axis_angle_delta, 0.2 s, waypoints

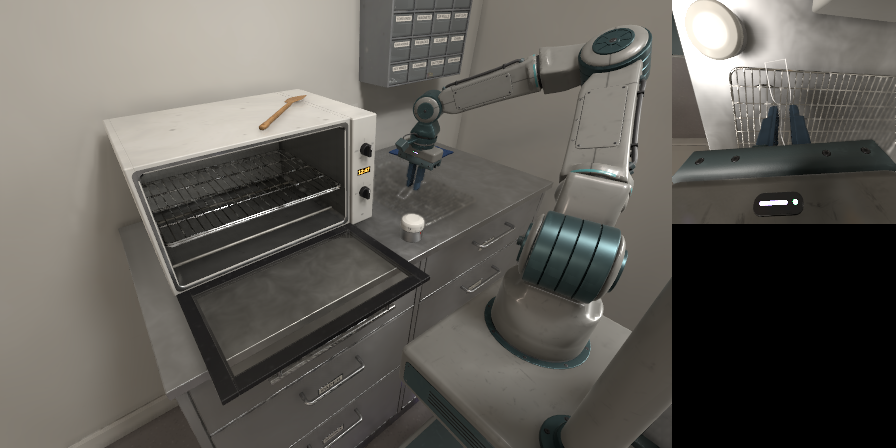R 524 -180 1005, 10 0 -99, 98 16 10, 14. Camera -58 503 1444, 69 -48 -55, -58 -81 -2

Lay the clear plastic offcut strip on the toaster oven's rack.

position: -4.5 3.7 1.6; rotation: 0.13 -0.53 -0.84 4.3; gripper: 1.3
